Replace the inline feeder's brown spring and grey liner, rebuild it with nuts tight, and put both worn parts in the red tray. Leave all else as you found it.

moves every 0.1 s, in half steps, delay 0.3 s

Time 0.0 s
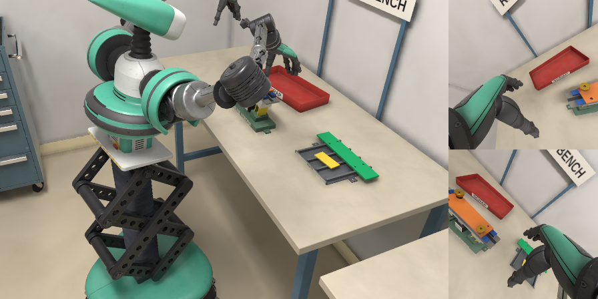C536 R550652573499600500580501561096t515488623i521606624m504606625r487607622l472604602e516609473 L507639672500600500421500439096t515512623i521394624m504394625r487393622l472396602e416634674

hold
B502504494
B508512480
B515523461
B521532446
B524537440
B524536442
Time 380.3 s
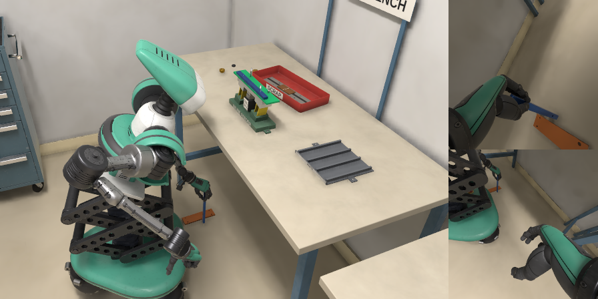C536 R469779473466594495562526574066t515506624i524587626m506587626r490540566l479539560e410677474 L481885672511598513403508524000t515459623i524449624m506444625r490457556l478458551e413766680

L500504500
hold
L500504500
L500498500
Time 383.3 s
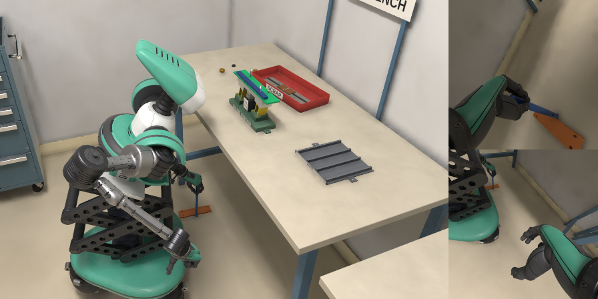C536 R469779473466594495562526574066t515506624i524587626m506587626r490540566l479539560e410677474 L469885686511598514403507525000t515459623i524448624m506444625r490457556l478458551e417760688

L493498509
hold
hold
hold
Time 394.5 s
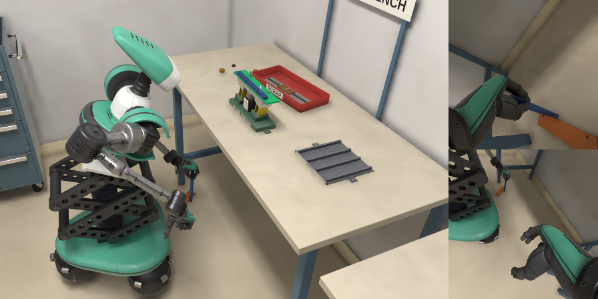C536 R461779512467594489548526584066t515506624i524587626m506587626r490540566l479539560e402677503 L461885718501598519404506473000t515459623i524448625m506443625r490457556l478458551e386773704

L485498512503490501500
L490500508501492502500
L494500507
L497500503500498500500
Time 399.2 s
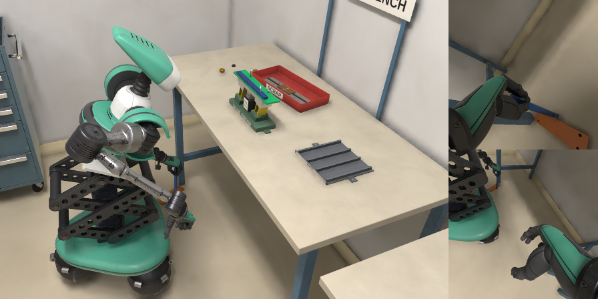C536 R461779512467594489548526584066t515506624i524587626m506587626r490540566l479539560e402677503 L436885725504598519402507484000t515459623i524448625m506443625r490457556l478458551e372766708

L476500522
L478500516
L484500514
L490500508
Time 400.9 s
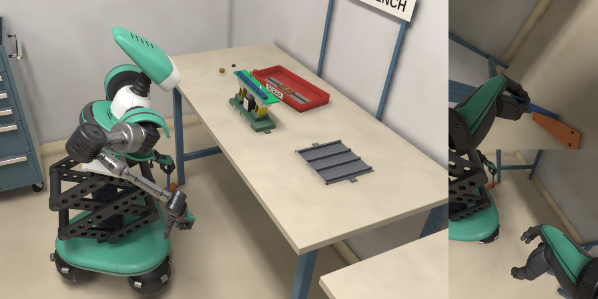C536 R461779512467594489548526584066t515506624i524587626m506587626r490540566l479539560e402677503 L425885727503598519402506482000t515459623i524448625m506443625r490457556l478458551e368762710

L483498487500504500500
L485500499500510500500
L486500507500512500500
L489500510500512500500
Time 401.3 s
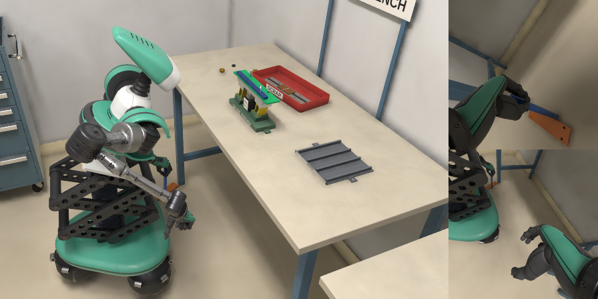C536 R461779512467594489548526584066t515506624i524587626m506587626r490540566l479539560e402677503 L421885722503598520402507483000t515459623i524448625m506443625r490457556l478458551e365761708

L489500510500510500500
L490498512500510500500
L488498513500512500500
L489498510500512500500
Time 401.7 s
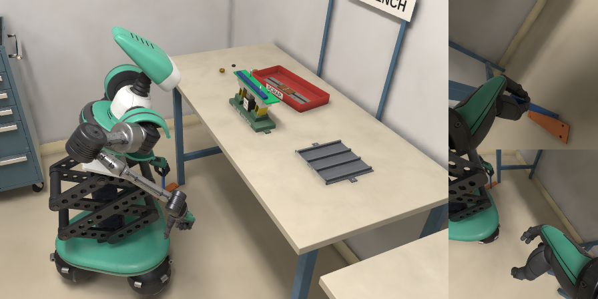C536 R461779512467594489548526584066t515506624i524587626m506587626r490540566l479539560e402677503 L418885723505598519401507491000t515459623i524448625m506443625r490457556l478458551e366760711

L489500510500512500500
L487500511501510502500
L490498512501510502500
L489498510500512500500
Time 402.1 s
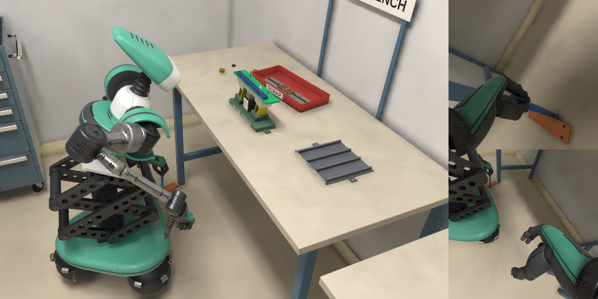C536 R461779512467594489548526584066t515506624i524587626m506587626r490540566l479539560e402677503 L416885725507598519400507499000t515459623i524448625m506443625r490457556l478458551e368759713

L489498510500512500500
L489500510500512500500
L489500510500510500500
L490500512500510500500
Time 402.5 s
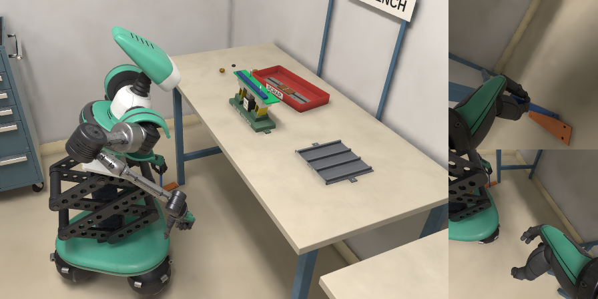C536 R461779512467594489548526584066t515506624i524587626m506587626r490540566l479539560e402677503 L414885727508598518400507507000t515459623i524448625m506443625r490457556l478458551e370758715

L490498512500512500500
L490498512502512499500
L489498510503510501500
L490500508500510500500
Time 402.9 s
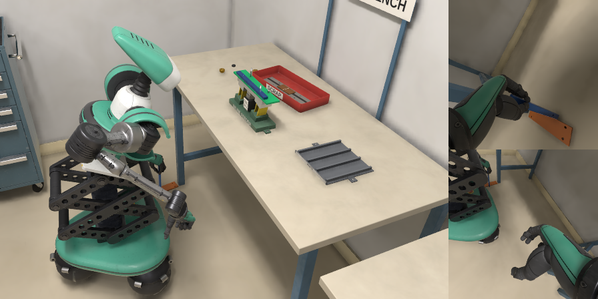C536 R461779512467594489548526584066t515506624i524587626m506587626r490540566l479539560e402677503 L412885729509598517401507514000t515459623i524448625m506443625r490457556l478458551e372758717

L493500509500508500500
L495500504
L499498503
hold
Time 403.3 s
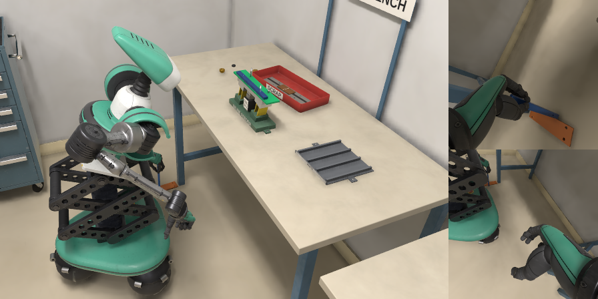C536 R461779512467594489548526584066t515506624i524587626m506587626r490540566l479539560e402677503 L410885731511598516403507522000t515459623i524448625m506443625r490457556l478458551e374758717

hold
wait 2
L497498503500504500500
L496498508500506500500
L497500510500506500500
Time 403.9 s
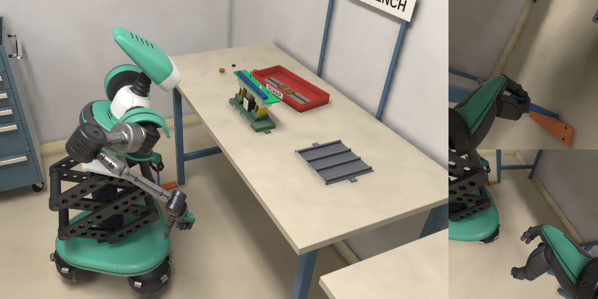C536 R461779512467594489548526584066t515506624i524587626m506587626r490540566l479539560e402677503 L409885732511598516403507524000t515459623i524448625m506443625r490457556l478458551e374758717

L496500508500504500500
L498498505500504500500
L496498506
hold
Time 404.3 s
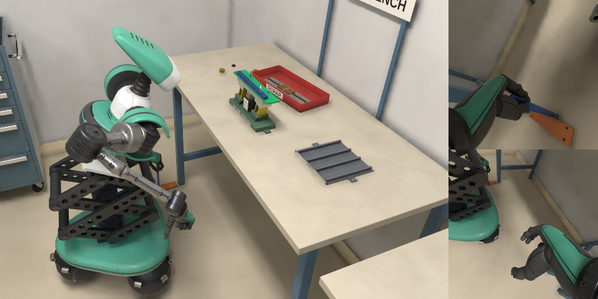C536 R461779512467594489548526584066t515506624i524587626m506587626r490540566l479539560e402677503 L408885733511598516404507527000t515459623i524448625m506443625r490457556l478458551e375759717

L499498498
L495494487
L487490477
L475492473
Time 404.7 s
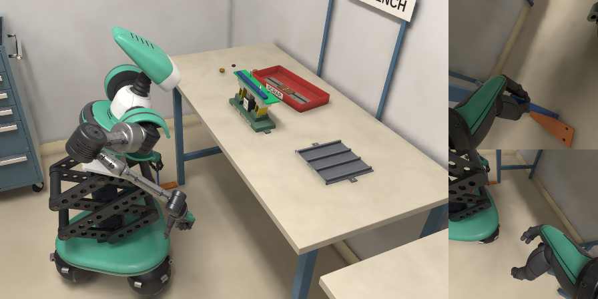C536 R461779512467594489548526584066t515506624i524587626m506587626r490540566l479539560e402677503 L408885734512598515404507529000t515459623i524448625m506443625r490457556l478458551e376759717

L467496474
L459498477
L459498481
L457498482
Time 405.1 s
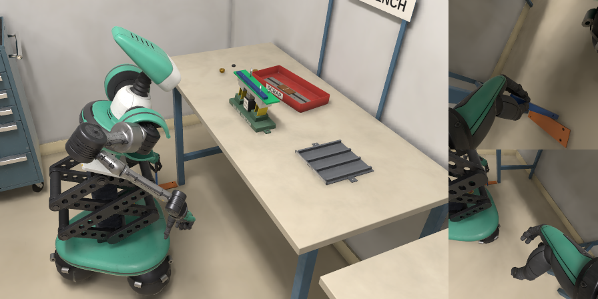C536 R461779512467594489548526584066t515506624i524587626m506587626r490540566l479539560e402677503 L406884730512598515404507529000t515459623i524448625m506443625r490457556l478458551e373757718

L458500484
L459502494
L463502509
L468502524
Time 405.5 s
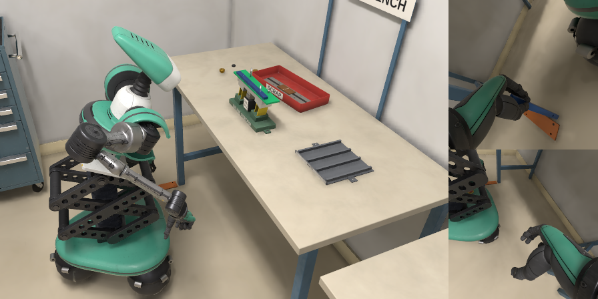C536 R461779512467594489548526584066t515506624i524587626m506587626r490540566l479539560e402677503 L397883726512598515404507529000t515459623i524448625m506443625r490457556l478458551e369756717

L476502534
L482502537
L484502532
L489500523
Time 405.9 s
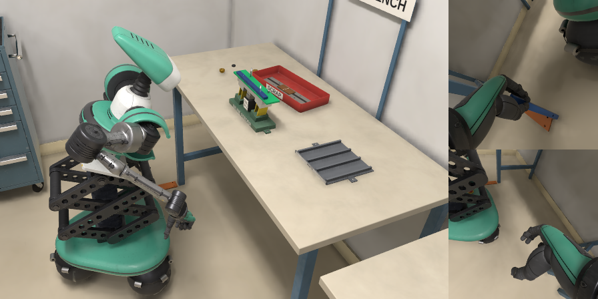C536 R461779512467594489548526584066t515506624i524587626m506587626r490540566l479539560e402677503 L389884727512598515404507529000t515459623i524448625m506443625r490457556l478458551e368757715

L494500513
L502500510
L509500507
L513500506
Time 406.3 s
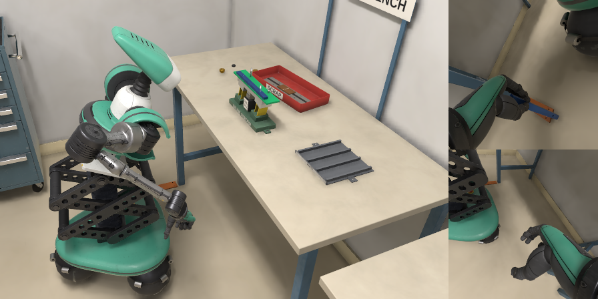C536 R461779512467594489548526584066t515506624i524587626m506587626r490540566l479539560e402677503 L386884734512598515404507529000t515459623i524448625m506443625r490457556l478458551e370761712

L513498506
L511498507
L514498508
L513500506
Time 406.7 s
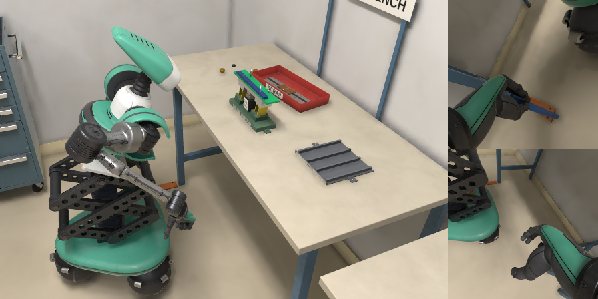C536 R461779512467594489548526584066t515506624i524587626m506587626r490540566l479539560e402677503 L387885735512598515404507529000t515459623i524448625m506443625r490457556l478458551e371761712

L513498506
L510498505
L508498505
L506500504
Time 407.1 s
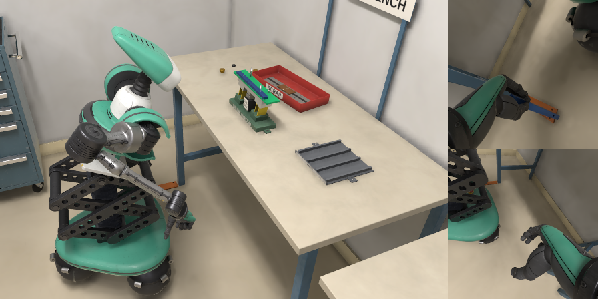C536 R461779512467594489548526584066t515506624i524587626m506587626r490540566l479539560e402677503 L390885737512598515404507529000t515459623i524448625m506443625r490457556l478458551e372761713

hold
hold
L500498500
hold
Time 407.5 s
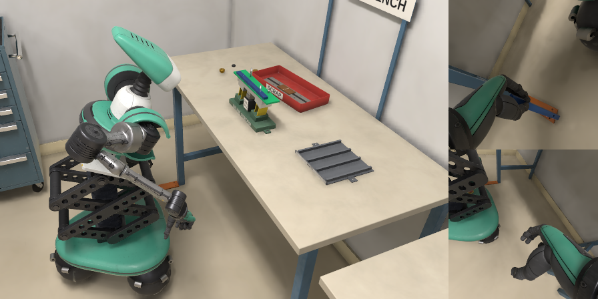C536 R461779512467594489548526584066t515506624i524587626m506587626r490540566l479539560e402677503 L392885737511598515404507529000t515459623i524448625m506443625r490457556l478458551e373761713

hold
L497482492501498497500
L503466484500494496500e478452534
L532460476497486492500
L563464468495476491500
L581466466494472489500
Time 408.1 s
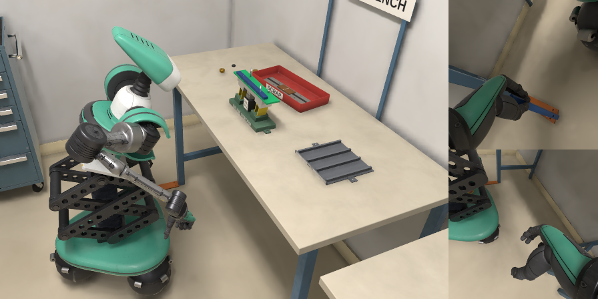C536 R461779512467594489548526584066t515506624i524587626m506587626r490540566l479539560e402677503 L392883737512598516404507528000t515459623i524448625m506443625r490457556l478458551e372760714

L585466464494472489500
L585466464494472489500
L586466466494472489500
L586466466494472489500
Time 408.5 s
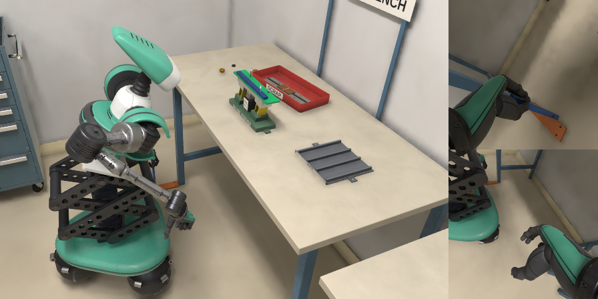C536 R461779512467594489548526584066t515506624i524587626m506587626r490540566l479539560e403677503 L405875731516598515402514511000t515459623i524448625m506443625r490457556l478458551e368750721

L586466466494472489500
L583468465494472489500e497510492
L582468468496474489500
L567474473497478491500
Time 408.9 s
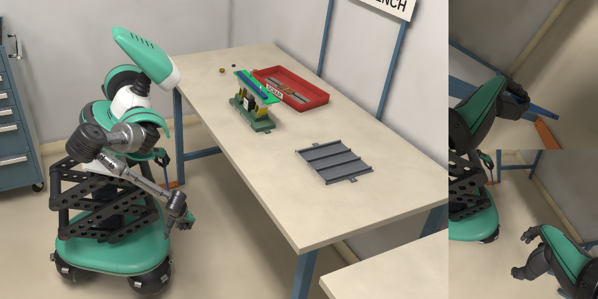C536 R461779512467594489548526584066t515506624i524587626m506587626r490540566l479539560e403677503 L423869723519597515403521490000t515459623i524448625m506443625r490457556l478458551e366748721

L549480482498484494500
L527488488499492496500
L517492494499496498500
hold
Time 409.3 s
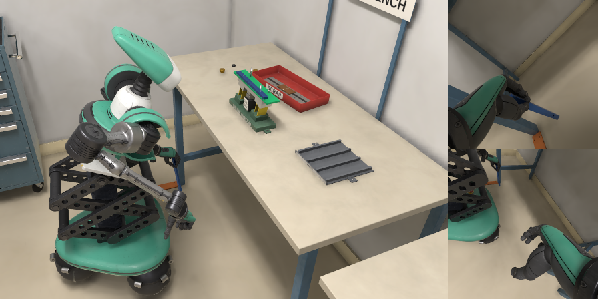C536 R461779512467594489548526584066t515506624i524587626m506587626r490540566l479539560e402677503 L438863718523596515407526473000t515459623i524448625m506443625r490457556l478458551e365750719

hold
hold
hold
hold
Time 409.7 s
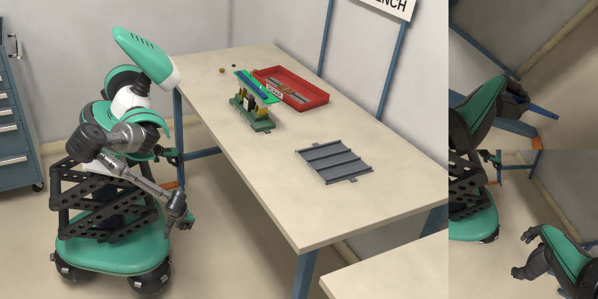C536 R461779512467594489548526584066t515506624i524587626m506587626r490540566l479539560e402677503 L441862716523596516408527470000t515459623i524448625m506443625r490457556l478458551e365752718

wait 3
B500497501
B499487504
L500498500 B497474509
L499496498 B495461513
B494451516
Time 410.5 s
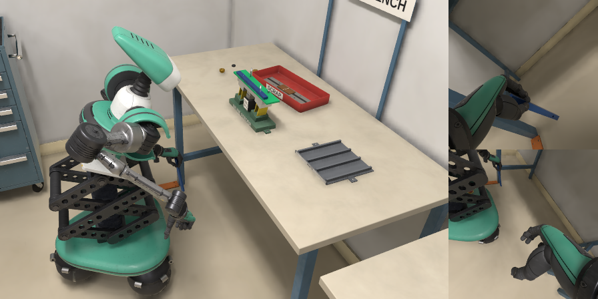C536 R461778512467594489547526584066t515506624i524587626m506587626r490540566l479539560e403677503 L441863716523596515409527470000t515459623i524448625m506443625r490457556l478458551e365752718

L499498498500498500500 B494445517
B495444518
B495447518
B495453516
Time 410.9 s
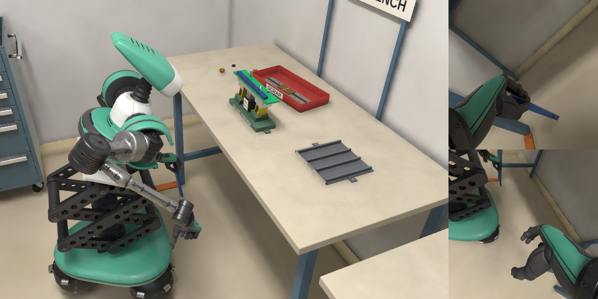C536 R468779498468594488544526586066t515506624i524587626m506587626r490540566l479539560e409677490 L440862701523596516410527466000t515459623i524448625m506443625r490457556l478458551e365752703

B496463512
B498475508
hold
hold
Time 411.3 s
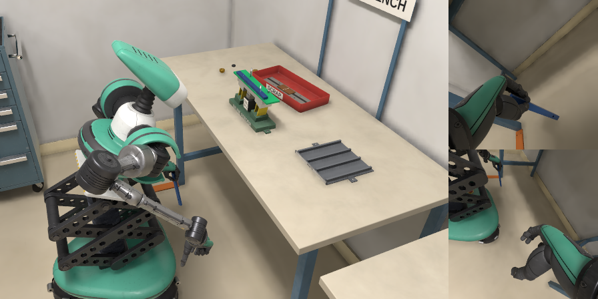C536 R478779482468594487540526588066t515506624i524587626m506587626r490540566l479539560e420677470 L440862683522596518412527462000t515459623i524448625m506443625r490457556l478458551e365752680

hold
hold
hold
hold
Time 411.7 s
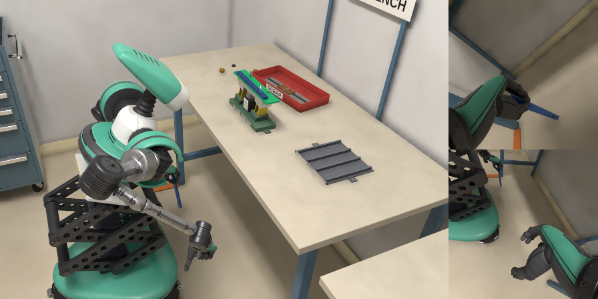C536 R480779479469594486539526588066t515506624i524587626m506587626r490540566l479539560e423677464 L440863680521596518412527461000t515459623i524448625m506443625r490457556l478458551e365752674

hold
hold
R501494502502500499500e529460510 L500494500
R501488502e570410523 L503484501e493490494
